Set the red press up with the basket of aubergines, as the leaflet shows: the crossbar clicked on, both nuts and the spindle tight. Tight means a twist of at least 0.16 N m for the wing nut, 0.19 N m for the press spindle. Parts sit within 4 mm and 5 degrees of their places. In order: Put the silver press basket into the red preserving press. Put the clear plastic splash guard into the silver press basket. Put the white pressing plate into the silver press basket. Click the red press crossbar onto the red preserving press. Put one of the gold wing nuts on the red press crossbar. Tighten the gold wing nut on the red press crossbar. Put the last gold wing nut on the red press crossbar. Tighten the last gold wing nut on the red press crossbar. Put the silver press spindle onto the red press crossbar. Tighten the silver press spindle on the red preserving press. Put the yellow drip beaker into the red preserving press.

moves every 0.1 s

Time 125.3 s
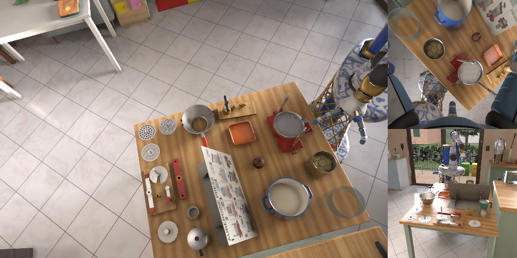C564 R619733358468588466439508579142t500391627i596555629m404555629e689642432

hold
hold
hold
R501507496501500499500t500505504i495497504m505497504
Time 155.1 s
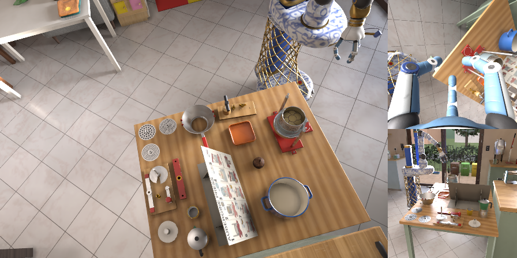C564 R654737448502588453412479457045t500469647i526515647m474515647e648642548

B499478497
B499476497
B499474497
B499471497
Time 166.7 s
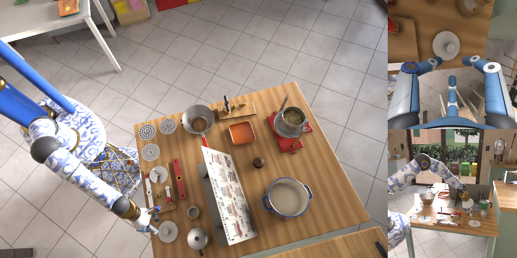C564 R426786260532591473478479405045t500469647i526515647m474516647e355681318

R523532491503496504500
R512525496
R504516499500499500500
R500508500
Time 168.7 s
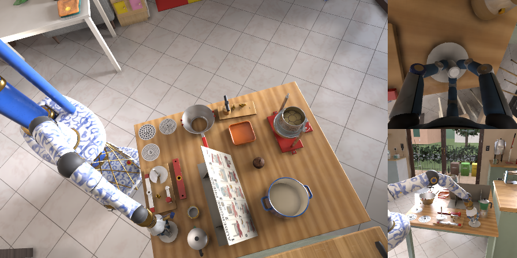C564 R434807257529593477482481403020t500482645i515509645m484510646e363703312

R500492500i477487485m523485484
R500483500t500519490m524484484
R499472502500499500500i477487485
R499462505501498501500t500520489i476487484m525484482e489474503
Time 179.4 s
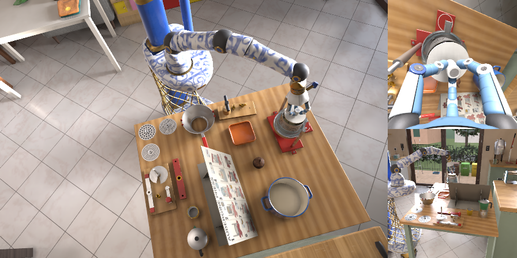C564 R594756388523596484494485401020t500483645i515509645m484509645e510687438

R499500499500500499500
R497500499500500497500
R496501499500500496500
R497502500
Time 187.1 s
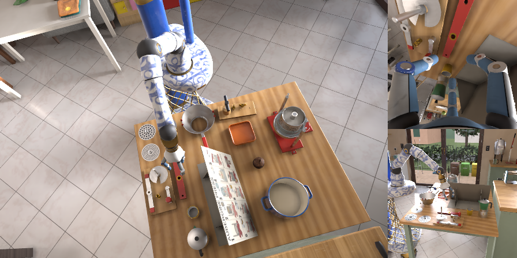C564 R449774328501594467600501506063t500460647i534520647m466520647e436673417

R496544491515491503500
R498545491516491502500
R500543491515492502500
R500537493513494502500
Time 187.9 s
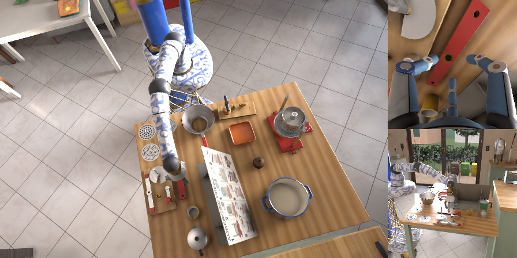C564 R448804324501600500597499524063t500460647i534520647m466520647e439711398

hold
hold
hold
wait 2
R500499499
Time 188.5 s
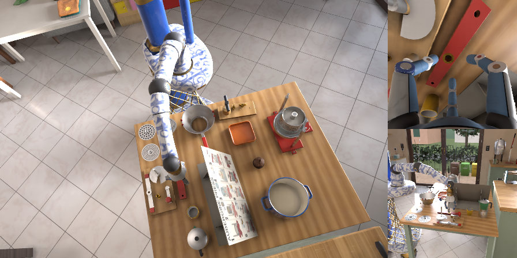C564 R448804324501600500597499524063t500460647i534520647m466520647e439711398

hold
hold
hold
R499507502500501501500
R498514503
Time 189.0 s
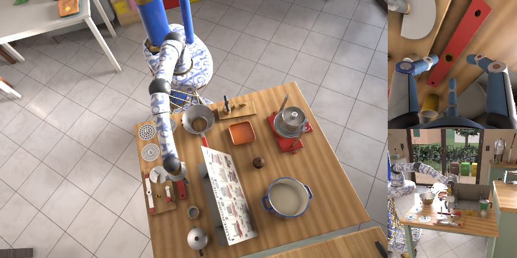C564 R448805324500600500597500523063t500460647i534520647m466520647e439711398

R498518502500501501500
R499516501t500503500i497498500m503498500
R500511500t500509500i493496500m508496500
R500505500t500512500i489494500m511494500
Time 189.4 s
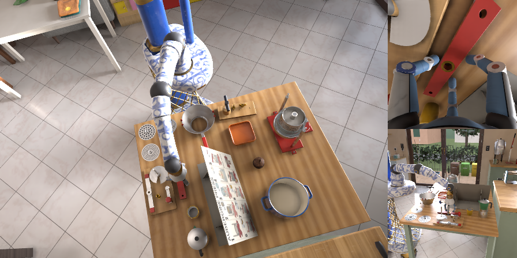C564 R447811324499600500597501522056t500464647i531518647m469518647e439715397

Rt500512500i489494500m511494500
Rt500499500i489494500m510494500
Rt500513495i486491493m514491493
Rt500527487i474483482m527483482
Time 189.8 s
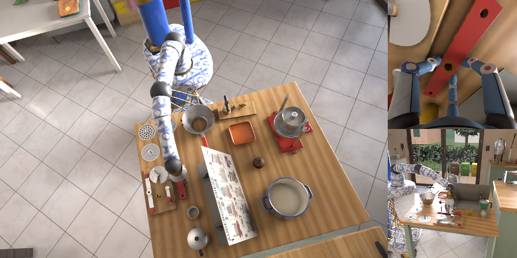C564 R447812324499600500597501522040t500467648i522514648m478514647e439715397

Rt500539479i468478473m533478472
Ri475478479m525478478
R501498500t500538479i484478485m516478484
R500490501t500535481i485477485m516477484
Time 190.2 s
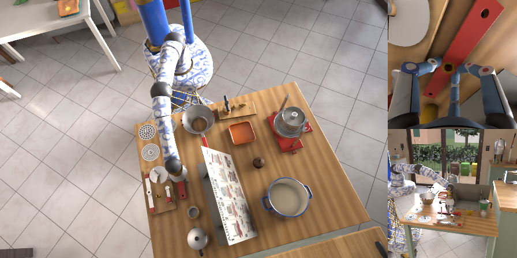C564 R447812324499600500597501522026t500470646i509513641m491513641e439715397

R500480501i485476485m515476484
R499466502500499500500
R500454503i487476485m514475485
R500445504500498500500
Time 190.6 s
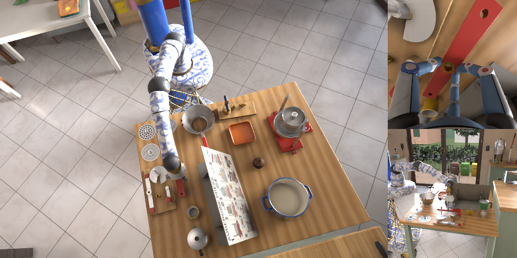C564 R447800325499600500597501523025t500469646i509513642m491512642e438706399

R500443505500498500500t500536480i488475485m512475485
R499442505500498500500
R500443505500498500500i490475486m511474485
R502443506500497500500
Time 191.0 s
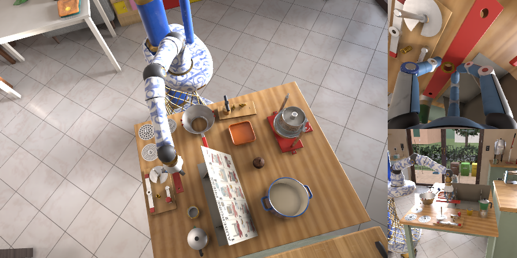C564 R447777327499600500596501526025t500469646i509512642m491512642e437691405

R504443508501497500500i491474487m509474486
R507445512501497500500
R511446515500497500500t500537479i493474487m507473486e500472517
R516449520e501470520
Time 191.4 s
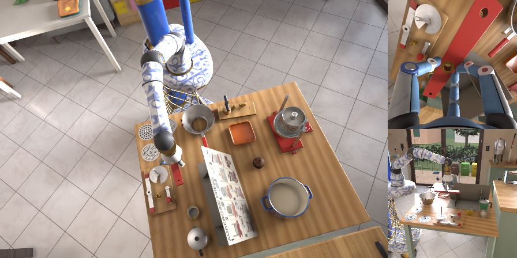C564 R450754332500600500595500531025t500468646i509512642m491511642e438679411

R519454524500498500500i495473488m506473487e505469522
R526461529500497500500
R531467534500497500500i495474489m505473488
R534476536501497500500
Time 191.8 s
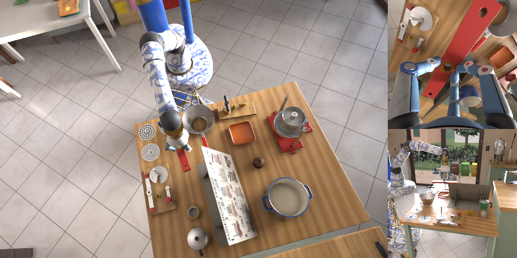C564 R460739344500600499594501534025t500467646i509511641m491511642e440666422

R537483537501497500500
R538491538500498500500
R538496538500498500500
R534499534
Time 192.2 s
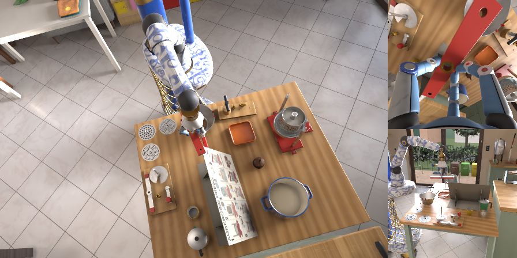C564 R476735360500600500593501538025t500467646i509511642m491511642e445656433

R528502527501498500500
R519502519
R512500512t500539478i496474489m504474489
R505499506500500500500
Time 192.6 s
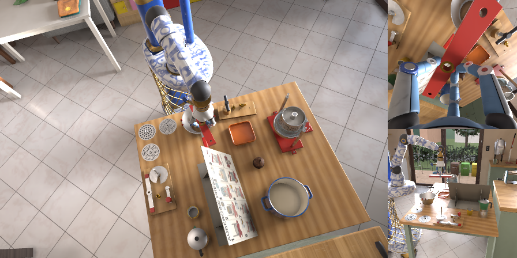C564 R485736369500600500592500539025t500467646i509511642m491511642e448654438

hold
hold
hold
R500497500 B500502499
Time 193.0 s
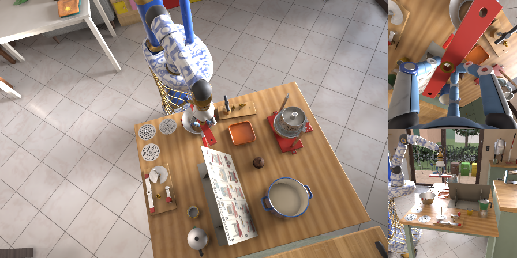C564 R486737370500600500592500539025t500467646i509511642m491511642e448653438

B501506497
B502513494
B503521492
B504529488
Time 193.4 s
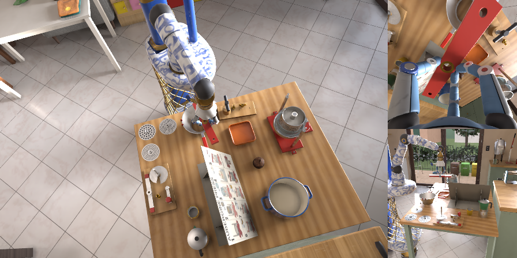C564 R489737371500600500593500537025t500467646i509511642m491511642e452654440

B505535485
Rt500539477i497474490 B506540483
B507546481
B508551479
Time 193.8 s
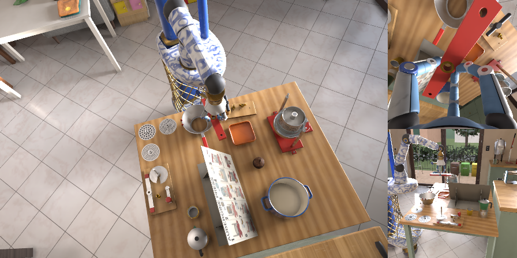C564 R498737376500600500594500533025t500468646i509511642m491511642e465654446

B509555477
B510558475
B510559475
B510562474
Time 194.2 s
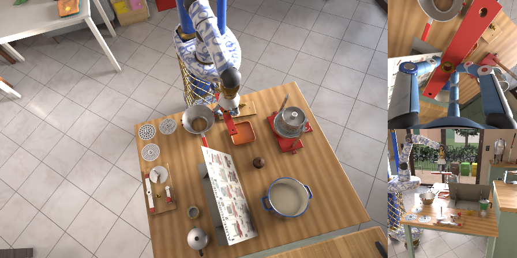C564 R514737382500600500597500525025t500467646i509511642m491511642e484654454

B510562474
B510562473
B510560474
B509557476
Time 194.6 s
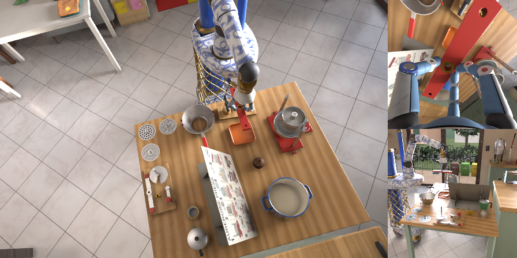C564 R530737387500600500598500518025t500468646i509511642m491511642e506654461

B509555477
B508552478
B507547480
B506541483
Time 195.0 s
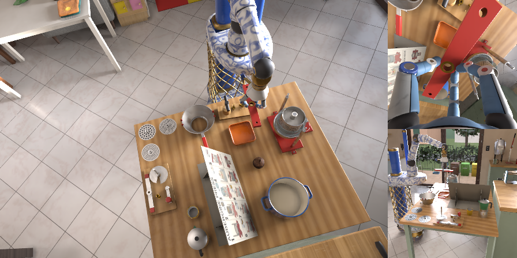C564 R543737390500600500599500512025t500468646i509511642m491511642e524654466

B506535485
B505529488
B503523490
B502516493
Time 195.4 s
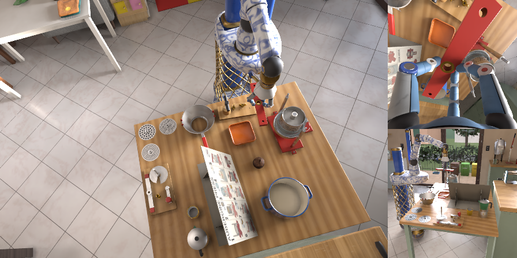C564 R549737391500600500600500508025t500468646i509511642m491511642e535654468

B501508497
hold
hold
hold
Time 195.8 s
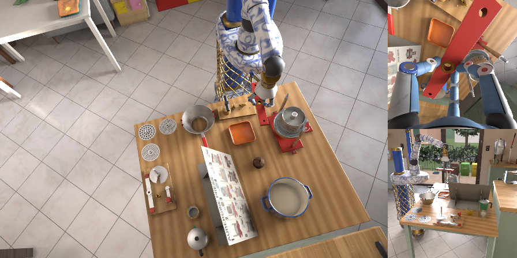C564 R550737392500600500600500508025t500467646i509511642m491511642e537654468

hold
R507498500
R516498499500499500500
R527498498500497501500
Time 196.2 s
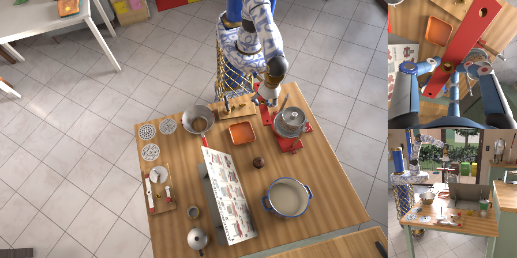C564 R554737392500600500600500509025t500467646i509511642m491511642e538654468

R535499497500496501500
R542500497501496501500
R546499496501495501500
R549499496500494500500
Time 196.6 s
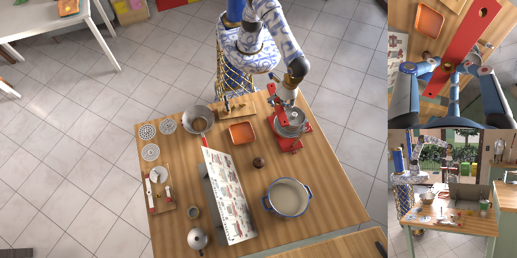C564 R573737390498600502599501516025t500467646i509511642m491511642e543656463

R549500497500494500500
R546501497500495500500
R542503497501496500500
R530509498500497500500
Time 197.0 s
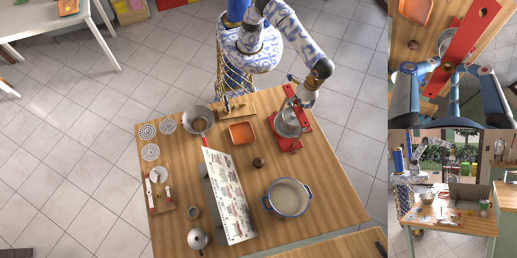C564 R592739389498600503597501523025t500468646i509511642m491511642e551661456

R518515499500497500500
R508514500
R503509500
R500504501
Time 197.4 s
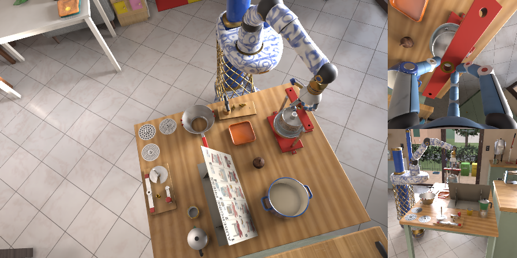C564 R596746388498600503597501525025t500468646i509511642m491511642e554664452

hold
hold
hold
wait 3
R499498502499501501500
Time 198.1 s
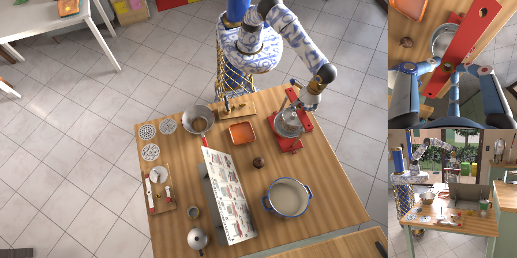C564 R596746388498600503597501525025t500468646i509511642m491511642e554664452

R499499503498502500500
R499501502499501500500
R499502501
R500503500
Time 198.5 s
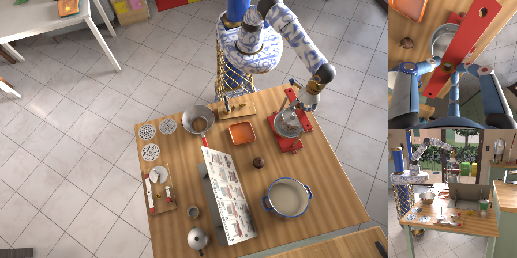C564 R595748389498600501597501523025t500468646i509511642m491511642e554663453

R500503501
R500503501
R500503500
R500503500
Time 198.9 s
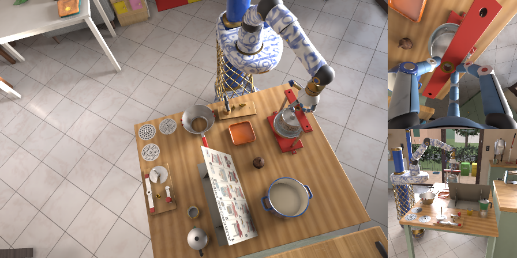C564 R595750389498600502597501524025t500468646i509511642m491511642e554664452

R500503501
R499503501
R499502501
R500502500
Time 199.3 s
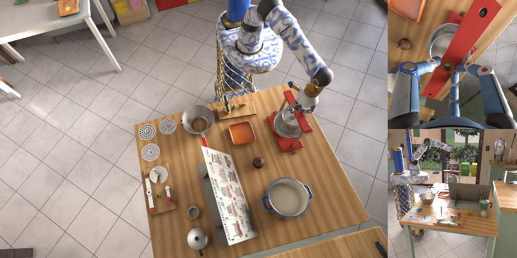C564 R595752389498600502597501524025t500468646i509511642m491511642e554664452

R500503500
R500503500
R500503501
R500502501
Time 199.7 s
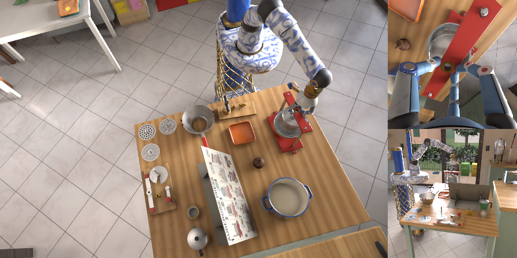C564 R595754389498600501597501523025t500468646i509511642m491511642e554665451

R500503501
R500503501
R500503500
R500504500
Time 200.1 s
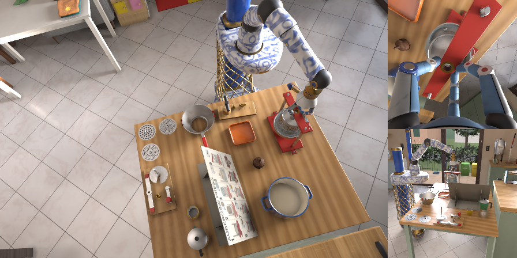C564 R595756389498600501597501523025t500467646i509511642m491511641e554665451

R500505500
R500498500m503474490
hold
hold
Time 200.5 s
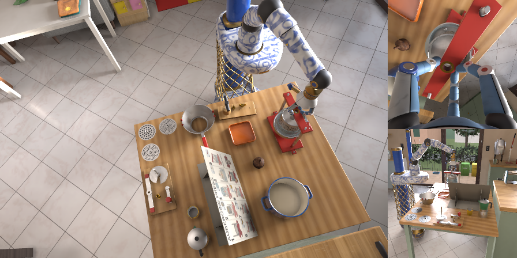C564 R596756389498600501597501523025t500467646i509511642m491511641e554666451

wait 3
R499501500
R499504501
R499506501
R499508500
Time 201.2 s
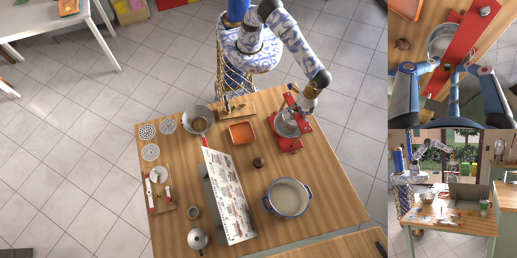C564 R596756389499600501597501523025t500467646i509511641m491510641e554665451

R499510500
R499512500t500537482i478482480m522482480
hold
hold
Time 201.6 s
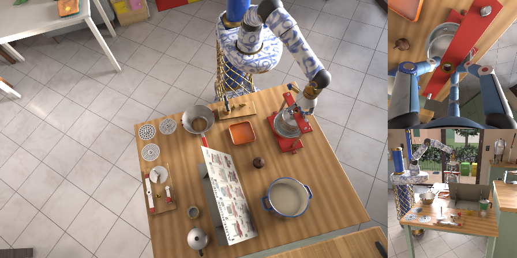C564 R595757389498600501597501523024t500468646i509511641m492511641e554666450

hold
Ri481481482m517481483
hold
R501506501
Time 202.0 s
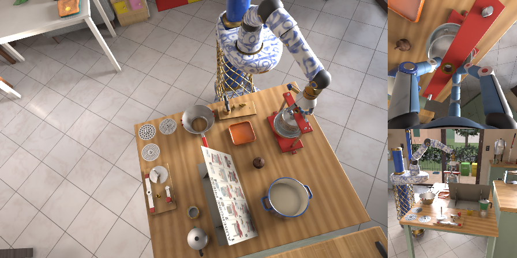C564 R595757389497600501597502523023t500469645i507513640m495513639e554666450

R501502501
R501500501
R501497501
R501495501
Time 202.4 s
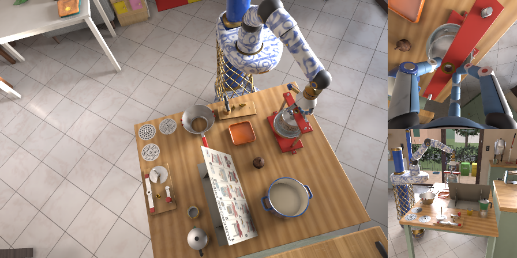C564 R595757389497600501597502523023t500469645i506513640m495513640e554666451

R501494501
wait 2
R501499501t500518494i489490492m510490492
R502501501t500500499i499500500m501500500
Rt500499500i501500500m499500500
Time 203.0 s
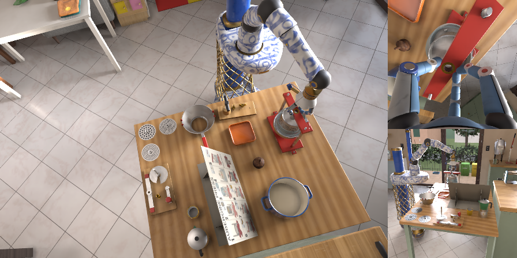C564 R595757389498600501597502523025t500468645i507513641m494513640e554666451

Rt500499500i501501500m499501500
Rt500500499i502501500m499501500
R500501500t500499500i502501500m498501500
Rt500492500i515506503m484505503
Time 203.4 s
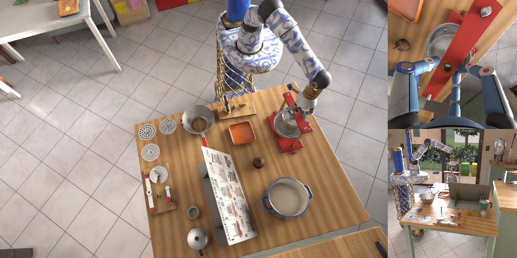C564 R595757389498600501597502524030t500464645i510515641m492515641e554666451

Rt500489501i520506505m479506505
Rt500491501i519504504m480505505
Rt500498501i513502503m487502503
R500498500t500503500m492501501
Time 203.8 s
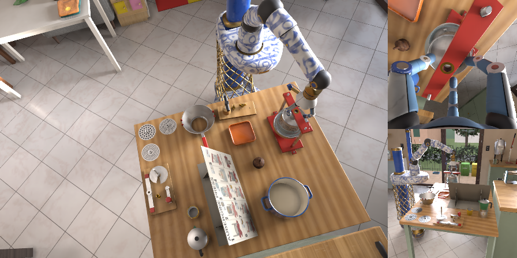C564 R595757389498600501597501523062t500456646i531520646m470519646e554666450

R500491500t500505501i504500501
R500483500t500502500i498498500m501498500
R499475501497502499500t500506500i493495500m508495500
R498470502495503498500t500511500i490493500m509494501
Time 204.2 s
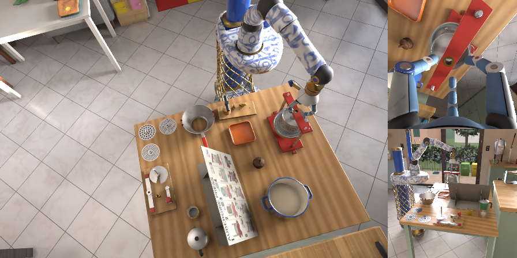C564 R595750389499600500597501522057t500460647i530518647m470518646e554663453

R495468504492504496500t500512500i495496500m508495500
R492470507490505495500t500511500i495497500m504497500
R484476513489505495500t500505500m503498500
R477484518489506496500t500503498i494497498m505497498
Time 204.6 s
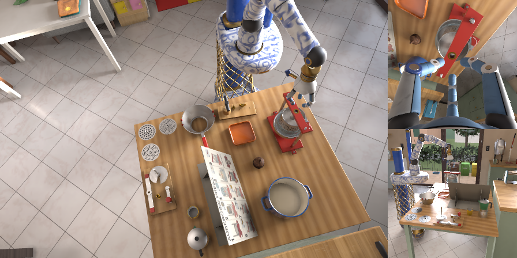C564 R592738392505599486599498516037t500474647i523513647m477513647e550653468

R470498524488508495500t500511495i484491493m516491493
R465512528487509495500t500504499i495497498m505497498
R463522530486510495500t500508498i491495496m509495496
R464526529488511495500t500495503i509505504m491505504
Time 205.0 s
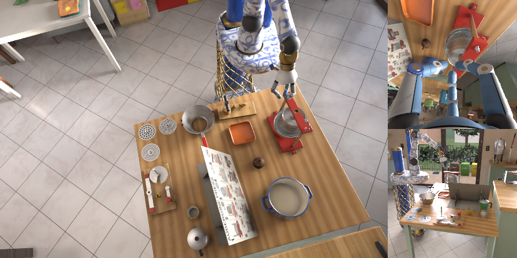C564 R575743404509592463600491502015t500482644i512507642m488507642e549644491

R464527528495511497500
R466525526502511499500
R468524523510510501500
R469522522515510502500t500499500
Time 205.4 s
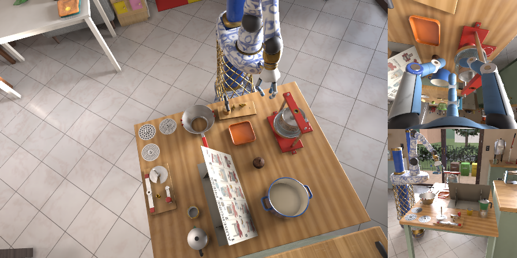C564 R561754414504594467599491486033t500476646i521512647m479512646e550643497

R470522521517510502500
R471524520517510501500
R471529521516510501500
R471535520514511501500
